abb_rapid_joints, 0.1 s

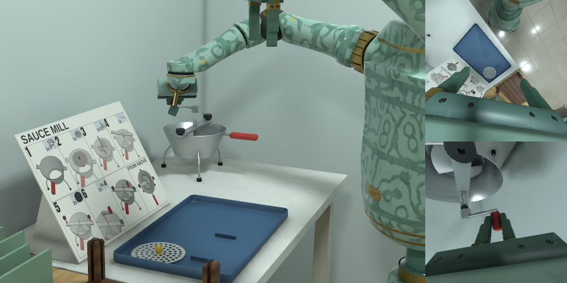R joints 118 55 -142 77 -156 104 -92, 484 -646 224, -6 -84 -53, 100 -7 0, 20. L joints 138 1 -100 68 -89 122 -155, 410 -35 472, 0 0 -100, 0 100 0, 110. Torso joints 385. Base. Camera 841 1307 612, -23 -94 -25, -97 23 1
T_ROB_R: MoveAbsJ [118.3,55.5,-142.4,77.0,-155.6,104.3,-92.4], vmax, fine, tool0;
T_ROB_R: g_MoveTo 20.5;
T_ROB_L: MoveAbsJ [138.4,0.7,-99.6,68.1,-88.8,122.4,-155.2], vmax, fine, tool0;
T_ROB_L: g_MoveTo 110.0;
Set_torso [384.9];
Set_base [0.0,0.0,0.0];

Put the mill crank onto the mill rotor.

T_ROB_R: MoveAbsJ [118.1,55.4,-142.4,76.8,-155.5,104.2,-92.3], vmax, fine, tool0;
T_ROB_R: g_MoveTo 0.1;
